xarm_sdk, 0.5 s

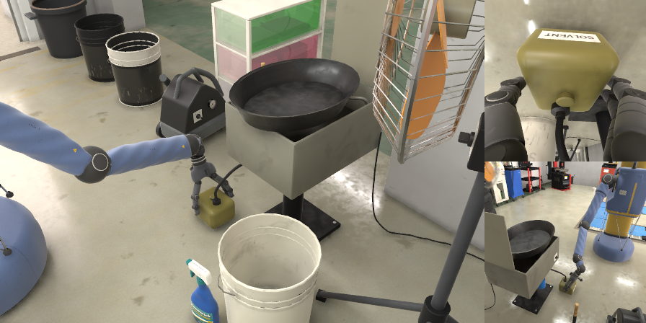R 893 -348 84, 1 -42 -91, 100 -1 1, 146, tips 0 -84 178, 15 83 179, -15 84 179. Camera 71 -1564 1388, 50 62 -60, 77 -64 -2
arm.set_servo_cartesian([892.6, -347.8, 83.5, 179.3, 24.7, 89.4])
arm.set_gripper_position(812)
arm.move_thumb(0.0, -84.4, 177.7)
arm.move_index(15.2, 83.4, 178.8)
arm.move_middle(-15.2, 83.9, 179.0)

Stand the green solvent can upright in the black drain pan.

arm.set_servo_cartesian([892.3, -347.5, 83.7, 179.2, 24.7, 89.5])
arm.set_gripper_position(742)
arm.move_thumb(0.0, -79.6, 176.9)
arm.move_index(15.2, 74.5, 178.0)
arm.move_middle(-15.2, 75.7, 178.2)
